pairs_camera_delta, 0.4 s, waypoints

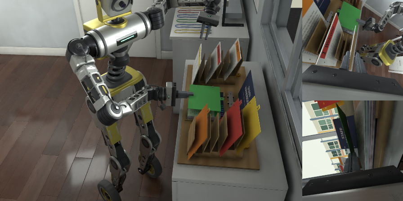R 191 -27 1551, 100 3 -3, -1 83 56, 0. L 276 -334 1695, -25 97 -5, -97 -25 -2, 17. Base. Camera 1894, -5 -78 -62

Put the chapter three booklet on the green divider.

R: position x=+1 y=+5 z=+4 rotation rx=-0.1 ry=+0.1 rz=+0.0 grip=-1 | L: position x=-1 y=+8 z=+8 rotation rx=+0.3 ry=-0.1 rz=+0.2 | base forward=+0 left=+0 turn_left=+0.0
